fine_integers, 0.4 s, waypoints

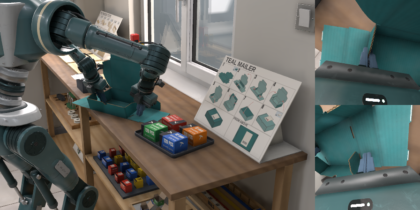R 422 -232 24, 13 35 -93, 1 -94 -35, 0. L 465 20 18, 43 -1 -90, -2 -100 0, 2. Base. Camera -821 -1225 669, 76 55 -36, 58 -81 -1
42243,-23225,2366,-27748,201,-1763,0,46467,2047,1792,30554,-286,6954,243,0,0,0

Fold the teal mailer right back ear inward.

47794,-27782,3074,-26672,111,-1615,496,46126,1900,851,30533,-303,6667,367,12,3,-2
